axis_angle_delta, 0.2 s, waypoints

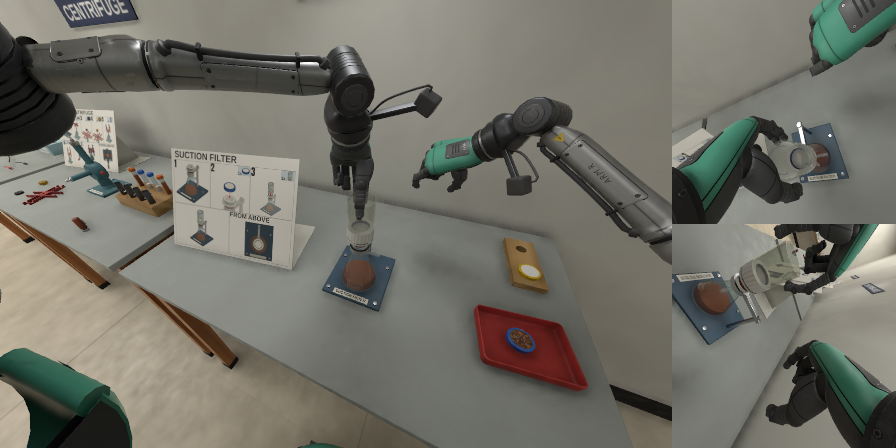R 656 -53 221, 50 1 -86, -2 100 0, 40, tips 15 9 124, 15 84 125, 6 44 74, -10 40 66, -21 39 60. L 512 94 245, -25 -7 -97, -95 -18 26, 67, tips 15 -6 124, 23 -88 126, 7 -88 126, -10 -40 66, -22 -39 59. Base. Camera 152 26 502, 73 24 -64, 28 -96 -4

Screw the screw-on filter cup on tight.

right position: 0.0 0.0 -0.1; rotation: 0.42 0.40 -0.81 0.8; gripper: 4.0; thumb: -0.1 0.0 0.0; index: 0.0 0.1 0.0; middle: 0.0 0.0 -0.1; ring: 0.0 0.0 0.0; little: 0.0 0.0 0.0
left position: 0.0 0.0 -0.1; rotation: 0.01 0.02 1.00 29.0; gripper: 6.7; thumb: 0.0 0.0 0.0; index: 0.0 0.0 0.0; middle: 0.0 0.0 0.0; ring: 0.0 0.0 0.0; little: 0.1 0.0 0.0
base: 0.0 0.0 0.0
